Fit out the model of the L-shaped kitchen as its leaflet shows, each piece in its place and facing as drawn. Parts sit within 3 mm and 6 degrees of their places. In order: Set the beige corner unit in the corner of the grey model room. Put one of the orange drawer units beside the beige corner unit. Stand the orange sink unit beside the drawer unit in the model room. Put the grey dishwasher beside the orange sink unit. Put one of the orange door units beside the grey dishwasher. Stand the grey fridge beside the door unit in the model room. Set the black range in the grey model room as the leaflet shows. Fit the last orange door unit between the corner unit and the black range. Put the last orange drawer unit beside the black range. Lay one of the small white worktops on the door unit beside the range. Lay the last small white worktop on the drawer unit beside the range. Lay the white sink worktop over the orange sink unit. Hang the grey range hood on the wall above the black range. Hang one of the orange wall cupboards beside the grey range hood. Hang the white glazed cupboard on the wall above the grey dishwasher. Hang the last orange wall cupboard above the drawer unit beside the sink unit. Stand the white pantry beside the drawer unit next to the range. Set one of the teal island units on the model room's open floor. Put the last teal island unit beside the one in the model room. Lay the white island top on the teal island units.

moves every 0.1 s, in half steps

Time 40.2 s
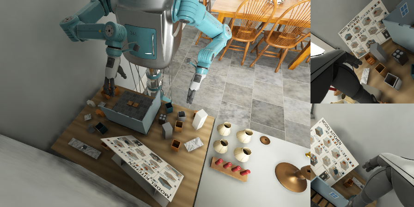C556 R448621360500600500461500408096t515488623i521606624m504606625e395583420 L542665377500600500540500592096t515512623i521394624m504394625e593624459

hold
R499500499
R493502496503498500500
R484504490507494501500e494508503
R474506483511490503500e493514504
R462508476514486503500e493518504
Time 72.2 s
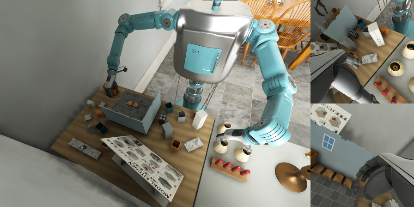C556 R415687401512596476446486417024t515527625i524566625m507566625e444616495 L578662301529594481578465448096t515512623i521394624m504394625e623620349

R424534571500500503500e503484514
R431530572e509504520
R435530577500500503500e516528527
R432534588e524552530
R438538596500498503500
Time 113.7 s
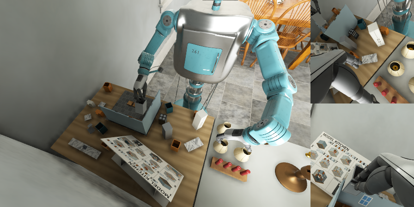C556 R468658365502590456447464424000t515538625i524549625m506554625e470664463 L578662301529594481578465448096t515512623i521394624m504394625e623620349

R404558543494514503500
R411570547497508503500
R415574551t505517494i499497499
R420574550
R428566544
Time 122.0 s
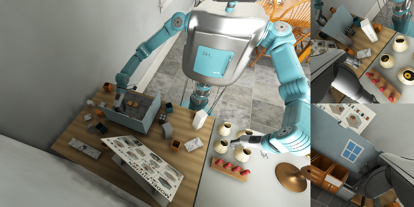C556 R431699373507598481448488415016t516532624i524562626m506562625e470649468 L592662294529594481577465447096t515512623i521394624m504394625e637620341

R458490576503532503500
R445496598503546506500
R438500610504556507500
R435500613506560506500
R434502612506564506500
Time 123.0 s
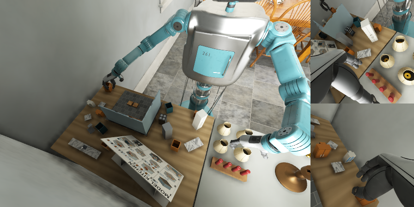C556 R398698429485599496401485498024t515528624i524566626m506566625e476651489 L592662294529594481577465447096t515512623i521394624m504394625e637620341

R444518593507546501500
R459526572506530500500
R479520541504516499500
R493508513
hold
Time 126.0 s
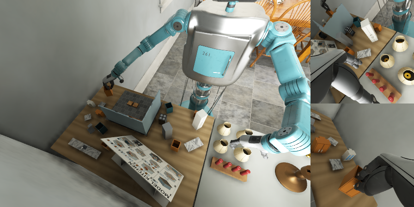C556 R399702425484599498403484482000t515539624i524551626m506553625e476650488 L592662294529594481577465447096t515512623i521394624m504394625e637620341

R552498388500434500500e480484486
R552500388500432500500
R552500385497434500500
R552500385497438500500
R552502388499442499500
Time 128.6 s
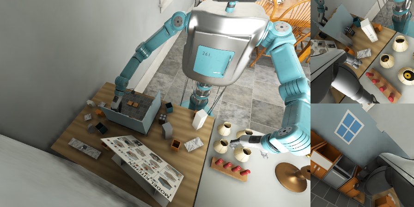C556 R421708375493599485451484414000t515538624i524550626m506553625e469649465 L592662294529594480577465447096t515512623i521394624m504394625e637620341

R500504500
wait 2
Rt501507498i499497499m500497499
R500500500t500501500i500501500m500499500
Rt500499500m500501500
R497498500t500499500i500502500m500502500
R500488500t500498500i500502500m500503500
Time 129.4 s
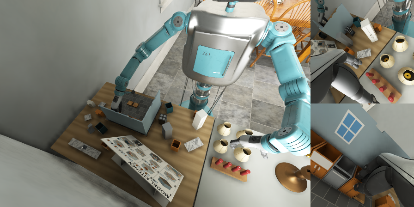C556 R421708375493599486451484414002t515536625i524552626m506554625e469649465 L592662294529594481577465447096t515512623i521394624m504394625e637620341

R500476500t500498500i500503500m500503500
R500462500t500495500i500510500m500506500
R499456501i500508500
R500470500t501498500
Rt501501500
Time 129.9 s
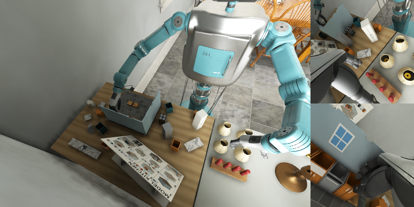C556 R421700375493599485451484414014t515532625i524561626m506560625e467646468 L592662294529594480577465447096t515512623i521394624m504394625e637620341

hold
Rt500501500
R501496501t500498500i499502500m500502500
R503472508t500492500i499507500m500508500
R507444518t500487500i500512500m500513500
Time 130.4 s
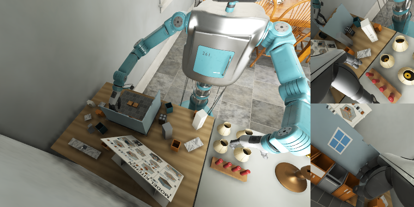C556 R422696377493599485451484414022t515529625i524565626m506565625e467645469 L592662294529594481577465447096t515512623i521394624m504394625e637620341

R516414532t500484500i500516500m500516500
R528396540t500482500i500518500m500517500
R558400535t500484500i500516500m500516500
R586418524
R612450507
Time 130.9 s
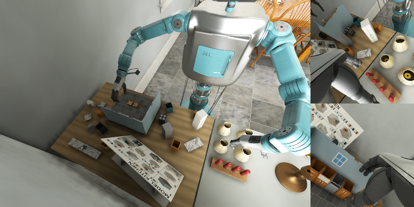C556 R437672384493599485451484414067t515506625i524588626m506588626e462632484 L592662294529594481577465447096t515512623i521394624m504394625e637620341

R626478490501498499500
R631494478501486496500
R629498470501474490500
R621500454503462486500
R612500436504454484500
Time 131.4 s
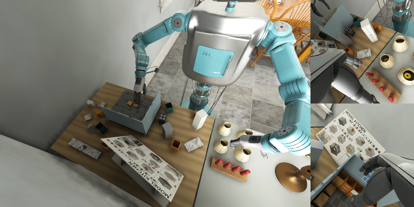C556 R471671376503599487469488406069t515505625i524588626m506589626e464639478 L592662294529594480577465447096t515512623i521394624m504394625e637620341

R597500416506448486500
R587500401507446484500
R582500392507446484500
R579502389508446486500
R575510391510448487500
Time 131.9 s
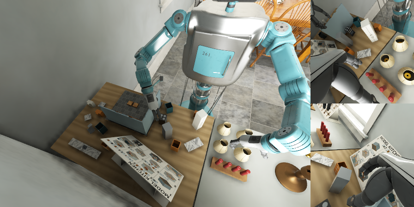C556 R494671349520598500517497402069t515505625i524588626m506589626e470645445 L592662294529594480577465447096t515512623i521394624m504394625e637620341

R569526399508454489500
R548556435507464493500
R523576474504476496500
R503556497501488499500
R499522501
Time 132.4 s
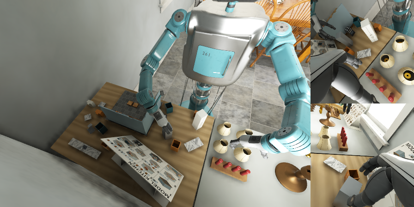C556 R503684338523597511541500409069t515505625i524589626m506589626e481645424 L592662294529594480577465447096t515512623i521394624m504394625e637620341

R499504501
hold
hold
hold
hold
R497500500
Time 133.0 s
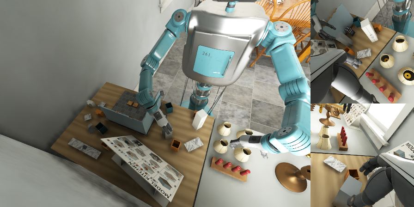C556 R503684338523597511541500409069t515505625i524589626m506589626e481645425 L592662294529594481577465447096t515512623i521394624m504394625e637620341

hold
hold
hold
R506526500500502500500t500504500i500497500m500495500
R510548501499502499500
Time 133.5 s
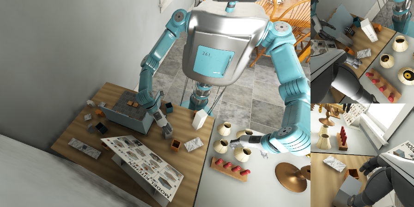C556 R503686338523597511540500409068t515506625i524588626m506588626e482646425 L592662294529594480577465447096t515512623i521394624m504394625e637620341

R510550504m500495500
R506536503t500503500i500497500m500495500
R504520501t500503500i500497500m500495500
R503508500t500503500i500497500m500495500
Rt500503500i500496500m500495500
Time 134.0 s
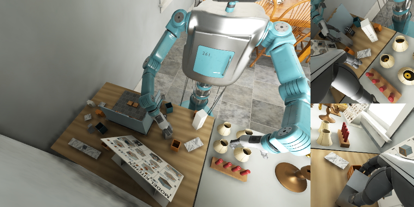C556 R505694339524597510540500408056t515511625i524583626m506580626e484649426 L592662294529594481577465447096t515512623i521394624m504394625e637620341

Rt500504500m500494500
Ri500496500m500494500
Rt500504500i500495500m500494500
Rt500499500i500494500m500499500
Ri500494499
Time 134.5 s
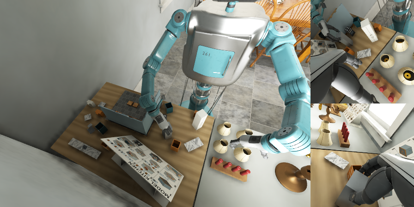C556 R505694339524597510540499408047t515513625i524576626m506574626e484649426 L592662294529594481577465447096t515512623i521394624m504394625e637620341

Ri500493499
Ri500494500
Rt500504499i500499500m500498499
Rt500510499i499499500m500495499
Rt501515498i499496499m500493498
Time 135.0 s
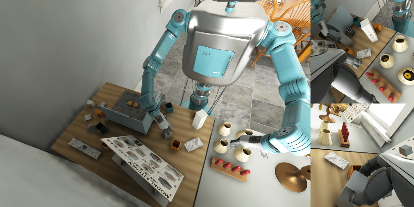C556 R505694339524597510540500408045t515513624i524573626m506573625e484649426 L592662294529594481577465447096t515512623i521394624m504394625e637620341

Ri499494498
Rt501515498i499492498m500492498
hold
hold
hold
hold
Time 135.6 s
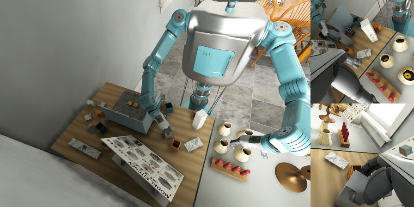C556 R505694339524597510540499408043t515514624i523572625m506572625e484649426 L592662294529594481577465447096t515512623i521394624m504394625e637620341

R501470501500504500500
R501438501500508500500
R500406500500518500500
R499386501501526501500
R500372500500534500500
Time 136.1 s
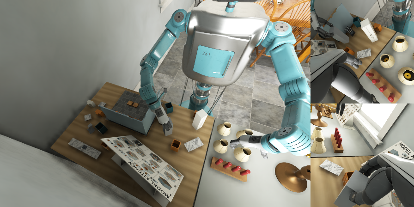C556 R505676339524597507529500404043t515514624i523572625m506572625e479645427 L592662294529594481577465447096t515512623i521394624m504394625e637620341

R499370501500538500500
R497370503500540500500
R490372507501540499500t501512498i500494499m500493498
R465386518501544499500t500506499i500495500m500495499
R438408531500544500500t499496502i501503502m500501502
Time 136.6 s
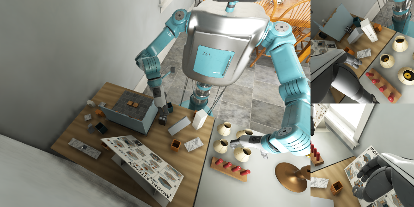C556 R501642340525597498491500400019t516529622i523564624m506564623e473634425 L592662294529594481577465447096t515512623i521394624m504394625e637620341

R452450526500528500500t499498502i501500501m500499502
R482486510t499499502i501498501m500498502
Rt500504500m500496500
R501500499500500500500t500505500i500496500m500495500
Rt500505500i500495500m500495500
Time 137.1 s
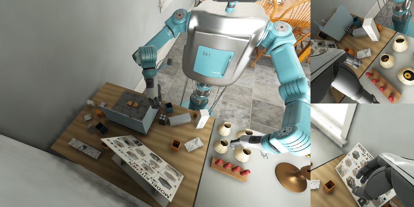C556 R495636343525597494479499402017t516530624i524562625m506560625e470632427 L592662294529594481577465447096t515512623i521394624m504394625e637620341

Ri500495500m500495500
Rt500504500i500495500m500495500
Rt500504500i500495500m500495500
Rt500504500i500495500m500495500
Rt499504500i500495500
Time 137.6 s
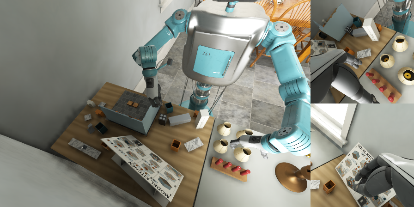C556 R495636344525597494479499402003t516536624i524554626m506553625e470632427 L592662294529594481577465447096t515512623i521394624m504394625e637620341

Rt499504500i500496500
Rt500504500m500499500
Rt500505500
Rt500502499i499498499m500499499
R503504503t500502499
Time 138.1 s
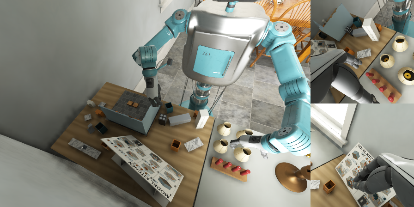C556 R495636344525597494479499402000t515541625i524551626m506551625e470632427 L592662294529594481577465447096t515512623i521394624m504394625e637620341

R516522507501498501500t500492500i501508501m500508501
R531542514501494504500t500477501i501525502m501522502
R547564524500490506500t500469501i502534501m500532501
R558578530501488507500t500475500i500523499m500525499
R565588534503484508500i499515498m499516498
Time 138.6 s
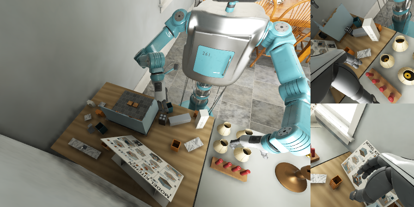C556 R504649348521598496485500401052t515513625i525580627m507580626e472639431 L592662294529594481577465447096t515512623i521394624m504394625e637620341

R569590532503482508500t500494499
R569592532501482510500m500503500
R568592534501482510500
R568592534501482510500
R569592535500482511500
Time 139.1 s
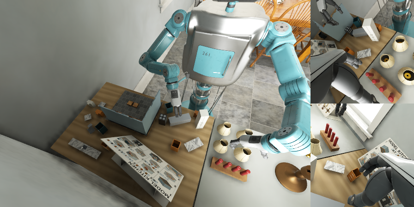C556 R522673357512599501502501400064t515507624i524586625m506586625e478651438 L592662294529594481577465447096t515512623i521394624m504394625e637620341

R569592535500482511500
R568592534500482508500
R568592534500484508500
R567590535500486508500
R559580531499488507500
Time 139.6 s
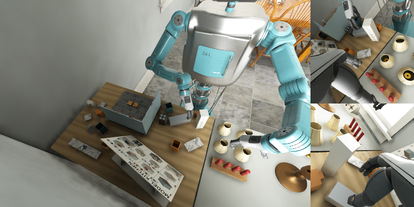C556 R541698367503600502517502401064t515507624i524586625m506586625e487662444 L592662294529594481577465447096t515512623i521394624m504394625e637620341

R547564524499490504500
R527534513500494503500
R507512504
hold
hold
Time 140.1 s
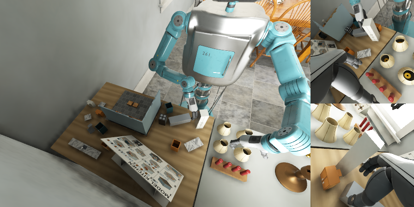C556 R547707370500600502521502402064t515507624i524586625m506586625e492665446 L592662294529594481577465447096t515512623i521394624m504394625e637620341

R486492497t500497500i500502500m500503500
R470488493
R452498489499500499500t500498500m500502500e466480506
R439512487e462478513
R443528489e473484516
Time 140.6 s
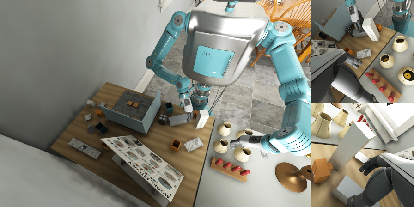C556 R538707368500600501522501402069t515505624i524588625m507589625e485662447 L592662294529594481577465447096t515512623i521394624m504394625e637620341

R458534492500502500500e486492514
R479524496
R493510499
hold
hold
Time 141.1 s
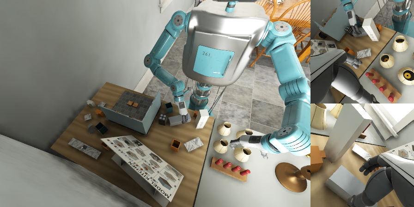C556 R532712367500600501521501402069t515505624i524588625m507589625e484661449 L592662294529594481577465447096t515512623i521394624m504394625e637620341

R501528501t500503500i500497500m500497500
R503552503497500500500t500505500i500495500m500495500
R501554501t500505500m500495500
R500538500t500505500i500495500m500495500
R500520500t500505500i500495500m500495500
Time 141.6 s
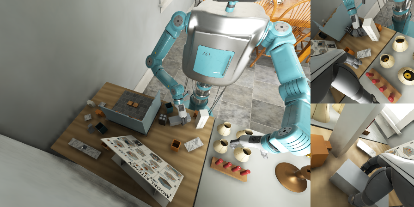C556 R532721367500600500521500402058t515510624i524583625m506583625e487663451 L592662294529594481577465447096t515512623i521394624m504394625e637620341

Ri500495500m500495500
Rt500504500i500495500m500495500
R500500500t500504500i500495500m500495500
Rt500504500i500495500m500495500
Rt500504500i500495500m500495500
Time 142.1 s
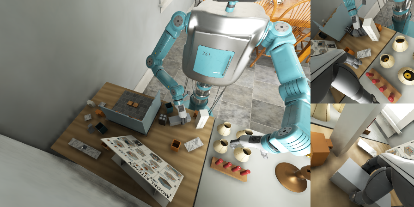C556 R532722367500600500521500402046t515515624i524576625m506576626e487664451 L592662294529594481577465447096t515512623i521394624m504394625e637620341

Rt500503500i499499500m500498500
Rt501510498i499496499m500496498
Rt501518497i499493499m500493498
Rt501519496i499492498m500492497
Rt501519497i499490499m499490498
hold
